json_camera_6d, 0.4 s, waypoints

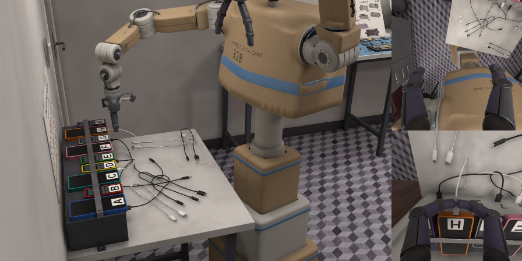R -309 -1 1753, 0 90 44, 28 42 -86, 0, tips 0 -9 131, 0 7 130. L 102 -258 1226, 2 90 44, -52 -37 77, 126, tips 0 75 146, 0 -74 147. Base. Camera 870, -2 -90 -44
{"right": {"position": [-0.309, -0.001, 1.753], "rotation": [0.961, -0.124, 0.246, 0.275, 0.424, -0.863], "gripper": 0.000, "thumb": [0.000, -0.009, 0.131], "index": [0.000, 0.007, 0.130]}, "left": {"position": [0.102, -0.258, 1.226], "rotation": [-0.851, 0.247, -0.463, -0.524, -0.368, 0.768], "gripper": 0.126, "thumb": [0.000, 0.075, 0.146], "index": [0.000, -0.074, 0.147]}, "base": [0.000, 0.000, 0.000]}

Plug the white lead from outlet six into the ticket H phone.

{"right": {"position": [-0.295, -0.018, 1.747], "rotation": [0.948, -0.143, 0.283, 0.317, 0.416, -0.852], "gripper": 0.018, "thumb": [0.000, -0.018, 0.131], "index": [0.000, 0.016, 0.130]}, "left": {"position": [0.103, -0.259, 1.227], "rotation": [-0.851, 0.246, -0.464, -0.524, -0.369, 0.767], "gripper": 0.126, "thumb": [0.000, 0.075, 0.146], "index": [0.000, -0.074, 0.147]}, "base": [0.000, 0.000, 0.000]}
